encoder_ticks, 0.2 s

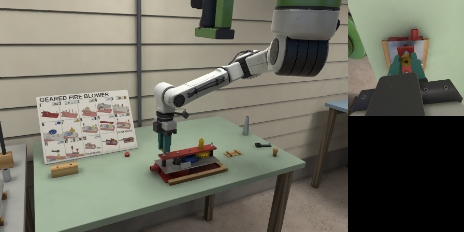R joints 29 79 -116 117 68 -73 -5, 739 172 126, 0 0 -100, 99 17 0, 24. Torso joints 565. Base. Camera -155 572 609, 85 -41 -33, -43 -90 4
2378,2947,733,3384,2817,1215,1986,24,565,0,0,2048

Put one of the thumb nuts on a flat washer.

2378,2943,730,3380,2813,1217,1984,15,565,0,0,2048
